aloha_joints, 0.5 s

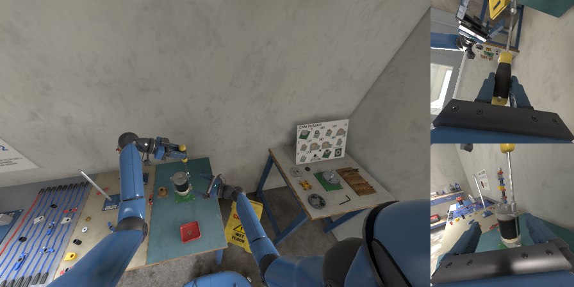R joints -4 2 81 89 -56 85, 552 2 218, 49 87 -9, 87 -50 0, 94. L joints 2 33 89 60 -104 -61, 616 48 402, 8 -84 -54, 100 10 0, 32. Torso joints 790. Base. Camera 111 -15 939, 70 -13 -70, -18 -98 0
[0.038, 0.573, 1.545, 1.048, -1.811, -1.066, 0.34, -0.068, 0.041, 1.410, 1.548, -0.979, 1.482, 1.00, 0.790, 0.000, 0.000, 0.000]

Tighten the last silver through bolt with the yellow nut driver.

[0.038, 0.580, 1.548, 1.051, -1.816, -1.057, 0.00, -0.068, 0.041, 1.409, 1.548, -0.978, 1.481, 1.00, 0.790, 0.000, 0.000, 0.000]
